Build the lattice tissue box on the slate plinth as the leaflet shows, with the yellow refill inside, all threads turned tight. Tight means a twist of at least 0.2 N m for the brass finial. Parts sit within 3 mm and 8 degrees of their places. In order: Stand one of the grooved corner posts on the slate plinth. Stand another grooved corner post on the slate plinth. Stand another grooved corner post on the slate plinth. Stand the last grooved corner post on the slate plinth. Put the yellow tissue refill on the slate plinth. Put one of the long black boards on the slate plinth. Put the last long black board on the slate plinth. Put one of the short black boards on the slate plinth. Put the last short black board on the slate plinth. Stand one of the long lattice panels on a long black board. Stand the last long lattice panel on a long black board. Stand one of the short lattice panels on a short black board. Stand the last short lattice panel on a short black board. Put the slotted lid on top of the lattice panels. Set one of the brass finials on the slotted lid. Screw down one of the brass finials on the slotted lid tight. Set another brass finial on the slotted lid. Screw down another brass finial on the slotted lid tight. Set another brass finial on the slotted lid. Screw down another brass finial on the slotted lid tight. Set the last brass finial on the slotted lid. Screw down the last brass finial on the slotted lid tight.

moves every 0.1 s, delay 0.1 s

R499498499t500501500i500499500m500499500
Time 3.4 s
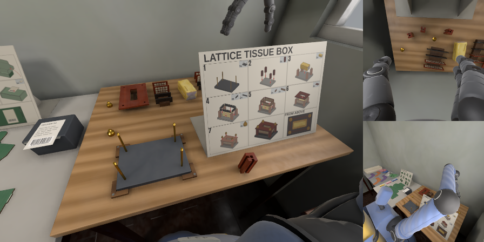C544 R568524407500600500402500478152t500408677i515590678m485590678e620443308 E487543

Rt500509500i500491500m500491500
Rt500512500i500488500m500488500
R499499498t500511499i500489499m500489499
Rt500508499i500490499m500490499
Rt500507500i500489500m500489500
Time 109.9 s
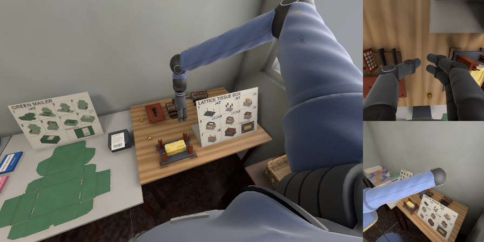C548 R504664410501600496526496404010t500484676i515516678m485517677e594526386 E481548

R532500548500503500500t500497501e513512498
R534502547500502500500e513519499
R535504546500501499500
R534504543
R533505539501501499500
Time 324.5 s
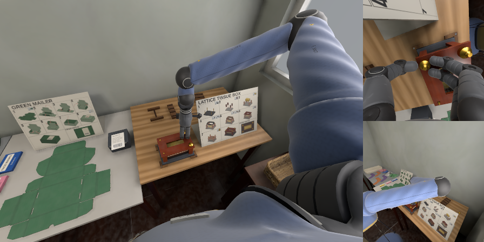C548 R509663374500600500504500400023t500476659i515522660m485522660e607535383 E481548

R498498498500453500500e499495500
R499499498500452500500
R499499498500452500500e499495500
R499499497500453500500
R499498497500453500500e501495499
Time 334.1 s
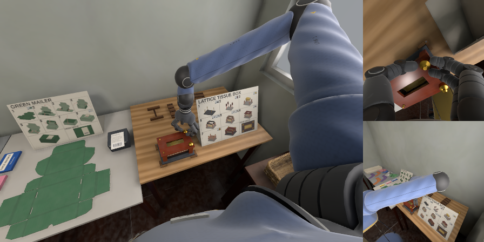C548 R509662374500600500596500473024t500476658i515523660m485522661e603526383 E481548

R499498497500454501500e500494499
R500499497500454501500
R500498498501454500500
R501499498501454500500e499496499
R501499498500454500500
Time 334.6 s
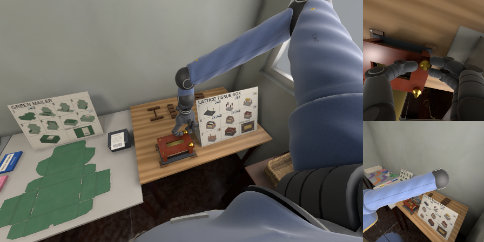C548 R509663373500600500581500558024t500476658i515523660m485522661e602524383 E481548

R501498498500454500500e500494498
R500498498500454500500
R500498499500459500500
R500499499500476500500
R500499499e501499499
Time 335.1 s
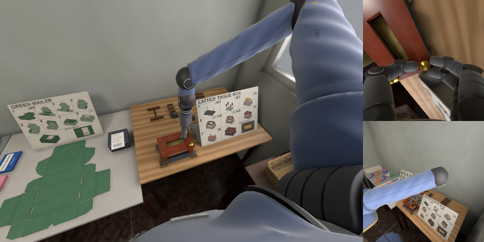C548 R510662373500600500514500599024t500476658i515523660m485522661e601520382 E481548

hold
hold
R499500499500500500500t500505500i500495500m500494499e505506500
R500501499e508514501
Re509515501
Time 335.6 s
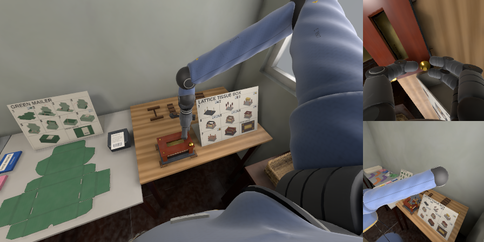C548 R510663373500600500511500599019t500478658i515521660m485520660e601519382 E481548

Rt500499500i500501500m500495500e508513500
R499500498t500500499i500499500m500499500
R499499498500503500500t500503498i500497499m500498499
R498499498500520500500t500505497i500495498m500498498
R498499498500537500500t500503498i500496498
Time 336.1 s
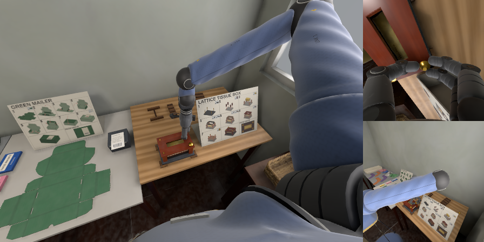C548 R510663373500600500517500599015t500480658i515519660m485517660e603525383 E481548

R498499499500545500500t500504499i500495499m500497499e503507500
R498498499500546499500t500504499i500495498m500496499
R498498499500546499500t500505498i500495498
R498499500500546500500i500494497m500496498e505508499
R499499500500546500500t500506498m500495498
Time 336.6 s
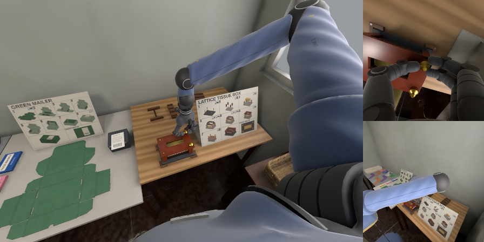C548 R509664373500600500586500551014t500481658i515518660m485516660e604528383 E481548

R499498500500546500500
R499499500500546499500e504506500
R499499500500546499500
R499498500501546499500
R500498500501547500500e505507499
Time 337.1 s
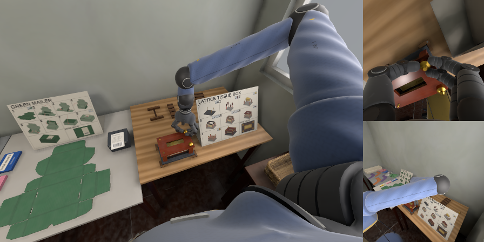C548 R509663374500600499594500466013t500481658i515518660m485516660e605531383 E481548

R500499500500548500500
R500499500500548500500e504506499
R501498500500547499500
R501498499500546499500e503499499
R501499499500545500500e503497498
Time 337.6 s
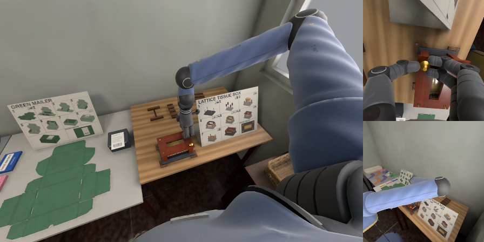C548 R509663374500600500530500404013t500481658i515518660m485516660e607534383 E481548

R501498499500544500500
R501498499500545500500
R501499498500546499500e505506500
R501499498500546499500
R501499498500546500500e506506498
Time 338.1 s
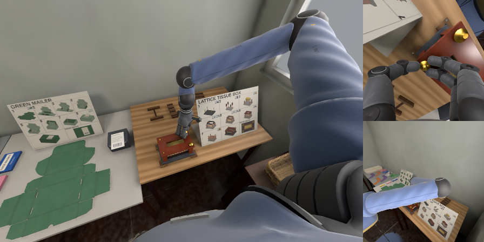C548 R509663374500600500446500416013t500481658i515518660m485516660e608535382 E481548

R501498498500546500500
R501498497500546500500
R500499497500546500500e506506499
R500498497500545500500
R499498497500546500500t500505498i500493497e504505499
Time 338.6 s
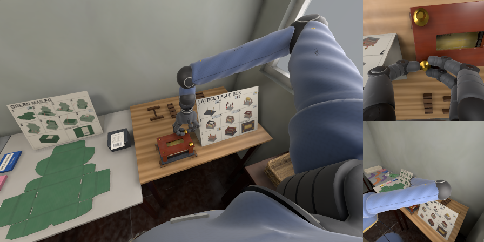C548 R510663374500600500401500489013t500481658i515518660m485516660e609538382 E481548

R499498497499546500500
R499498497499545500500
R499499497500546500500e503505499
R499499497500546500500
R498498498500546500500
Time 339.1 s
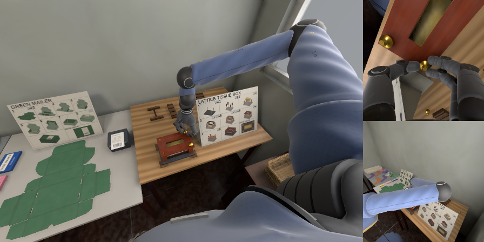C548 R510663373500600500429500570013t500481658i515518661m485516660e610541382 E481548

R499498498500534499500
R499499498500514500500e502500499
R499499499500503500500t500504498i500494496m500496498
Rt500505498i500493496
hold
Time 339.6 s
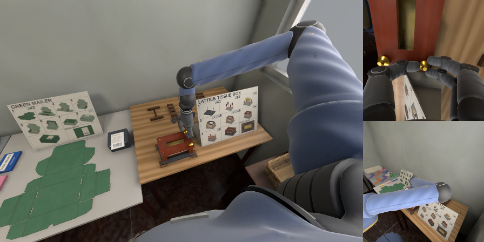C548 R510663373500600499462501592013t500481658i515518660m485516660e610542382 E481548

Rt500502499i500497498m500498499
Rt500499500i500501500m500501500
Rt500498500i500502500m500502500
Rt500497500i500503500m500503500
Rt500496500i500504500m500504500
Ri500504500
Rt500499500i500504500
hold
